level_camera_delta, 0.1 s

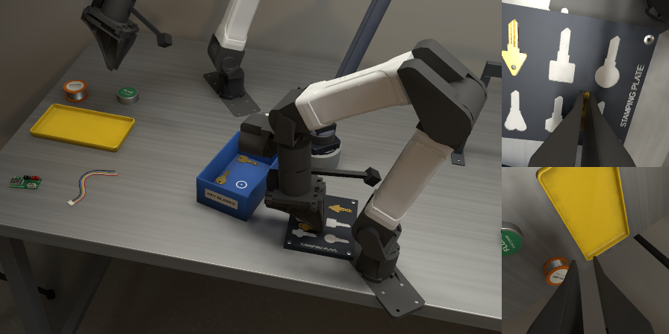R -255 654 1061, -43 88 -21, -35 -37 -86, 16. L 168 771 728, 12 99 -3, -24 0 -97, 6. Camera 796, 3 66 75, 100 -5 0

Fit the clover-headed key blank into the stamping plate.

R500500500500500500500 L501500499500500500494
